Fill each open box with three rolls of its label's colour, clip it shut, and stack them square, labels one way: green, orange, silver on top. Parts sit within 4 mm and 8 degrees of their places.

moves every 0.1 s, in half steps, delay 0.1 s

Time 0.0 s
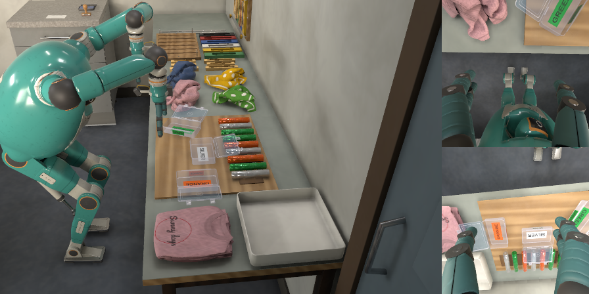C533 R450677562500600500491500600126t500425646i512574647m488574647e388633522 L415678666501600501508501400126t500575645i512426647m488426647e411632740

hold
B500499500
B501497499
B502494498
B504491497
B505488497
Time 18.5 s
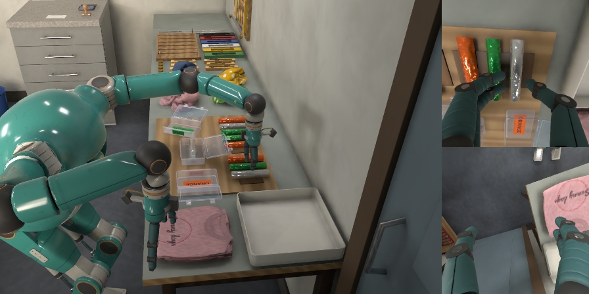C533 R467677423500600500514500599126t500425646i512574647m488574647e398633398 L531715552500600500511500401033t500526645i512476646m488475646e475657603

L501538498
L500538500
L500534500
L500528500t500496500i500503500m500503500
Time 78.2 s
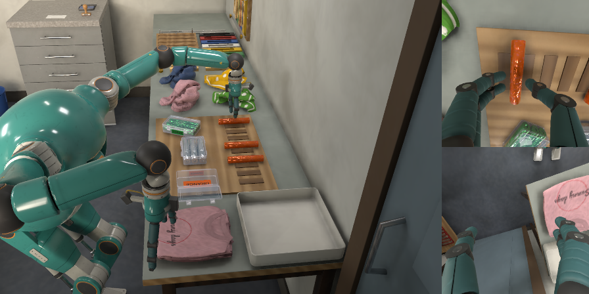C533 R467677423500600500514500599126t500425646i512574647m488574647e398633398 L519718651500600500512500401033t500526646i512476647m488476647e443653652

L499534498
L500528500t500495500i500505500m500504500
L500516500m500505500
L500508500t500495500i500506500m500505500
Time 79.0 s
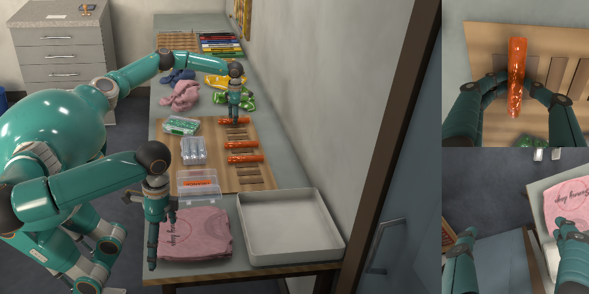C533 R467677423500600500514500599126t500425646i512574647m488574647e398633398 L519726650500600500512500401025t500522646i512480647m488480647e444656652

L500496500t500490497i500507498m500505498
L500478500t500490497i500507498m500506498
L500454500m500507498
L498428492i500508498
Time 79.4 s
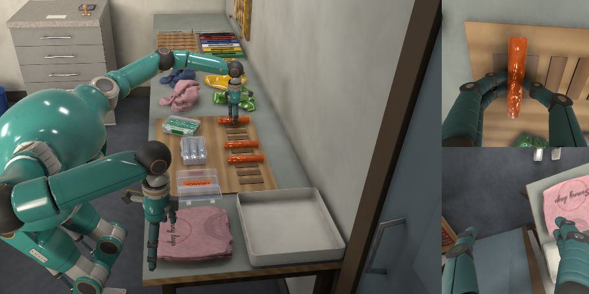C533 R467677423500600500514500599126t500425646i512574647m488574647e398633398 L519724650500600500512500401023t500520645i512481647m488481647e444655652

L492414479
L479436442
L467470401
L461494380500500500500
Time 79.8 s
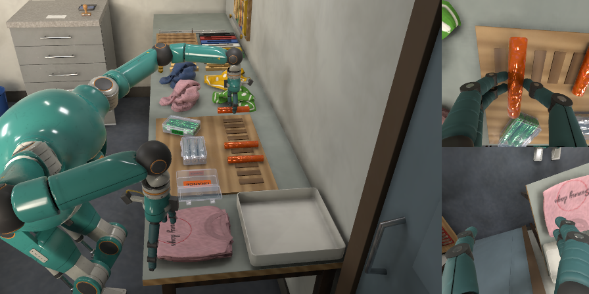C533 R467677423500600500514500599126t500425646i512574647m488574647e398633398 L517709644501600500512500401023t500520645i512481647m488481647e441650653

L462500376e496486499
L461502374
L461502374499500498500
L460502376
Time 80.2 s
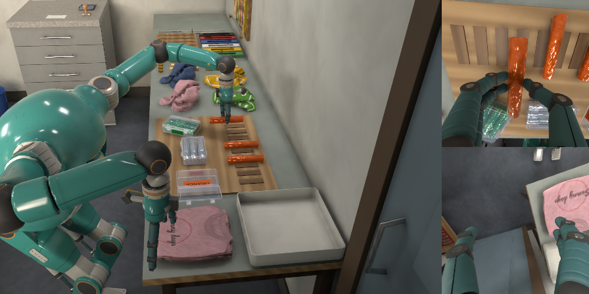C533 R467677423500600500514500599126t500425646i512574647m488574647e398633398 L509708618502600500512500401023t500520645i512481647m488481647e440648653

L460500376
L460502376
L462502376500500500500
L462500378e556504448
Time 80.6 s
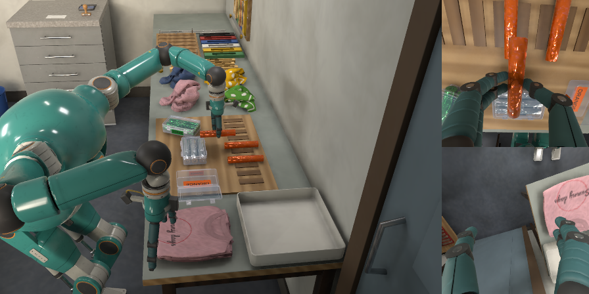C533 R467677423500600500514500599126t500425646i512574647m488574647e398633398 L500708591504600501512500401023t500520645i512481647m488481647e447649648

L462500378499500498500e557496438
L462500378
L460502378499500498500
L463504382
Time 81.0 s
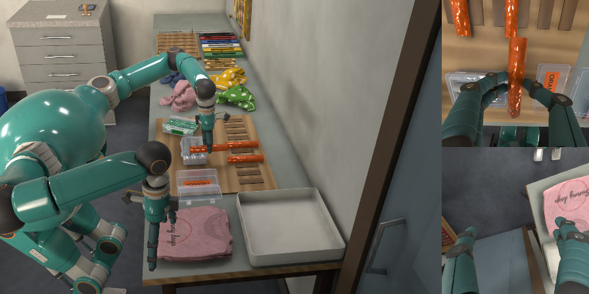C533 R467678423500600500514500599126t500425646i512574647m488574647e398633398 L491709564506600501512500401023t500520645i512481647m488481647e460649634

L467512393502500499500
L479524427
L490534465
L497524490
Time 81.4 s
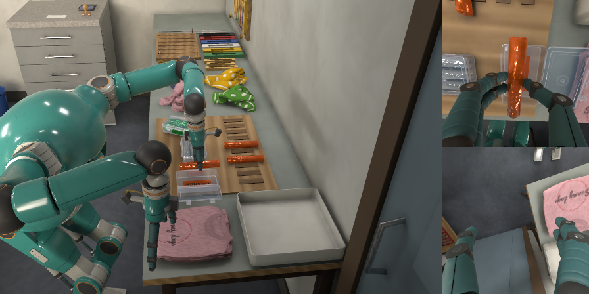C533 R467677423500600500514500599126t500425646i512574647m488574647e398633398 L484711542507600502512501401022t500520645i512481647m488481647e470652617

L499508498498500499500
L500500500
hold
hold
